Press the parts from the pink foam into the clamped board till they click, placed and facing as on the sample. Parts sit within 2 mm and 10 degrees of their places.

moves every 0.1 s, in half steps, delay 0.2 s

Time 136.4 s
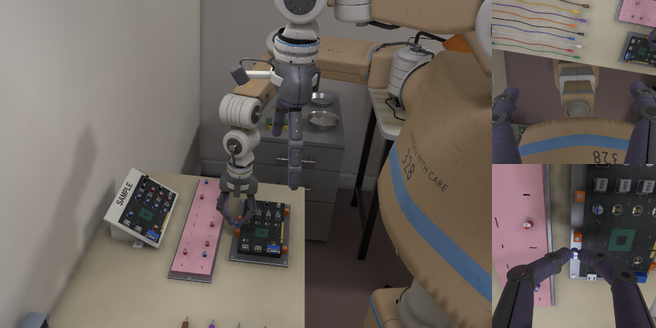C533 R504698483499600500599501490006t500489646i500511647e528598522 L517596403500600500489500599126t500575646i500426647e572531365

R511516488
R503514500
R501508498
R501504498
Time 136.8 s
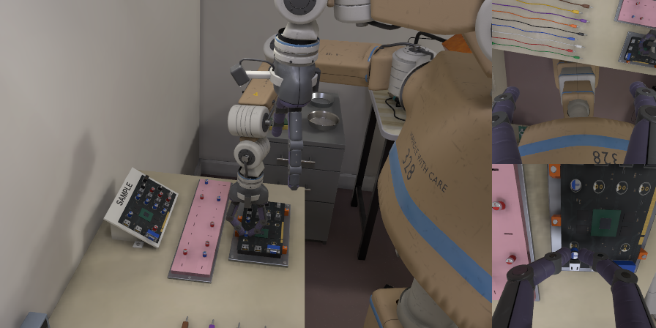C533 R508700479500600500599500490006t500489646i500511647e527601519 L517596403500600500489500599126t500575646i500426647e572531366

hold
R503498500
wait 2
R501498498
hold
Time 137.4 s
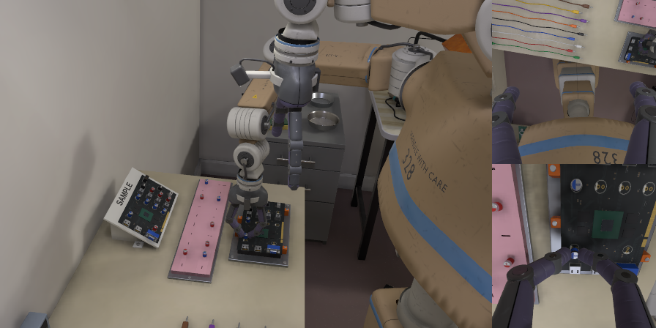C533 R508701479500600500599500490006t500489646i500511647e527602519 L517596403500600500489500599126t500575646i500426647e572531365

hold
R504498498t500508497i500488496
Rt500509496i500487494
R504502498i500486494
R502504497t500509496
hold
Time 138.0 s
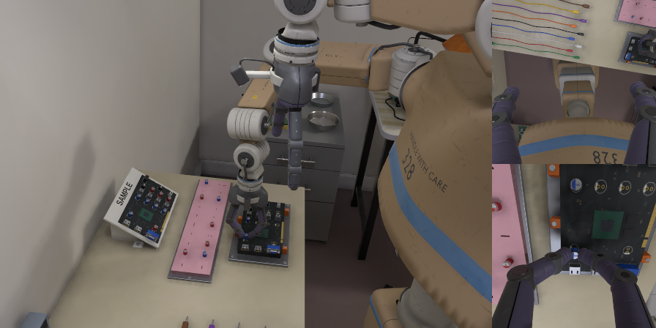C533 R508702479500600500599500490005t500489646i500511647e527602519 L517596403500600500489500599126t500575646i500426647e572531365

hold
hold
R503500500t500516492i500477488
R503504500t500524487i500466479
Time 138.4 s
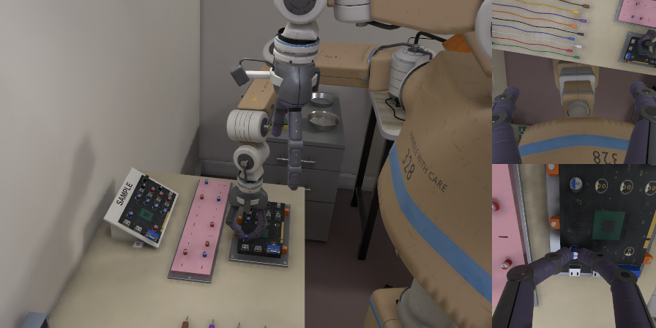C533 R508703479500600500599500490005t500489646i500511647e527602519 L517596403500600500489500599126t500575646i500426647e572531365

R502508497t500527484i500462475
R502508497t500526485
R504508498
hold
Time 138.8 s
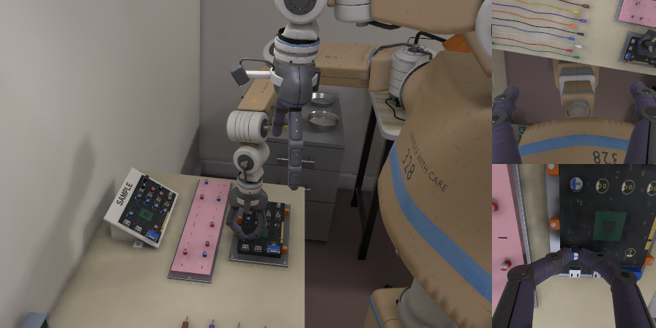C533 R508704479500600500599500490003t500491645i500511646e527603518 L517596403500600500489500599126t500575646i500426647e572531365

hold
R504500501t500513494i500479490
R504492501t500501500i500499500
R504478498t500498500i500502500
R500464497t500497500i500504500e497476500
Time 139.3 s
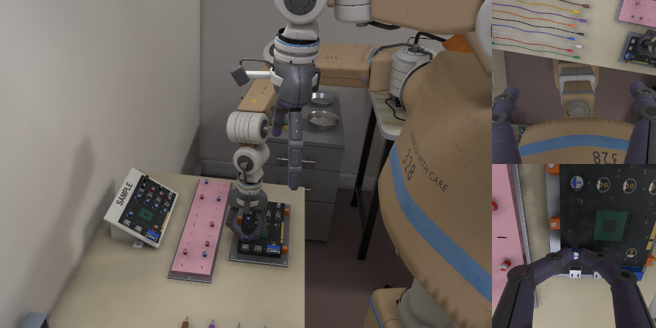C533 R508704478500600500599500490003t500491645i500511646e527603518 L517596403500600500489500599126t500575646i500426647e572531366

R480464493t500495499i500505499e493476492
R454476491t500494500i500505500e483484472
R422492484
R403502482
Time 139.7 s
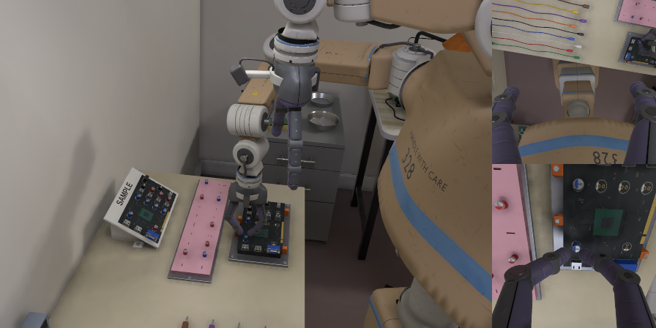C533 R507699478500600500599500490011t500487646i500514646e526599519 L517596403500600500489500599126t500575646i500426647e572531365

R412512484
R432516487
R466510492
hold
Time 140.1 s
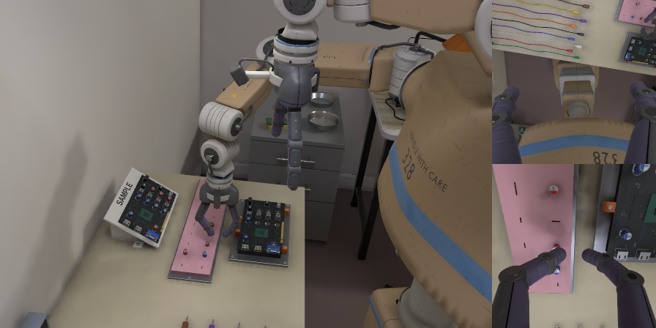C533 R489699475501600500599499490018t500483646i500517646e521600507 L517596403500600500489500599126t500575646i500426647e572531365

R503498500
hold
hold
R504506498
